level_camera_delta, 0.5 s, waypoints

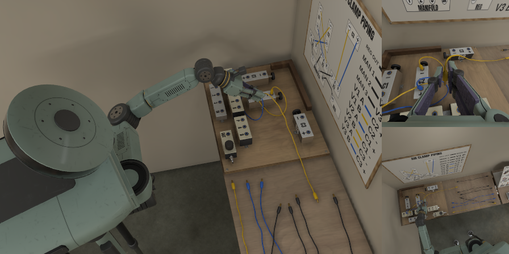R 123 1157 1004, 80 60 -2, -1 -2 -100, 11. Base. Camera 1326, -10 80 60, 99 12 0

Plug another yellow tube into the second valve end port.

R436532528499482488489 B500500500
